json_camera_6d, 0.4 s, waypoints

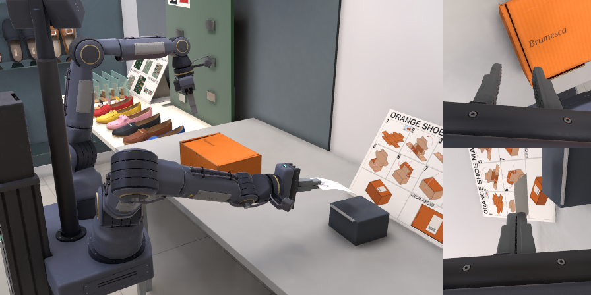R 248 96 1308, 89 -3 45, -12 94 31, 0. L -98 -137 1750, 23 93 28, 8 27 -96, 37. Base. Camera 738, -1 -93 -37
{"right": {"position": [0.248, 0.096, 1.308], "rotation": [0.431, 0.334, -0.838, -0.121, 0.942, 0.313], "gripper": 0.000}, "left": {"position": [-0.098, -0.137, 1.750], "rotation": [0.970, -0.244, 0.017, 0.085, 0.272, -0.959], "gripper": 0.037}, "base": [0.000, 0.000, 0.000]}

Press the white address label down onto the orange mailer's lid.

{"right": {"position": [0.168, 0.039, 1.374], "rotation": [0.425, 0.334, -0.841, -0.119, 0.942, 0.313], "gripper": 0.000}, "left": {"position": [-0.075, -0.135, 1.752], "rotation": [0.963, -0.227, 0.147, 0.209, 0.280, -0.937], "gripper": 0.034}, "base": [0.000, 0.000, 0.000]}
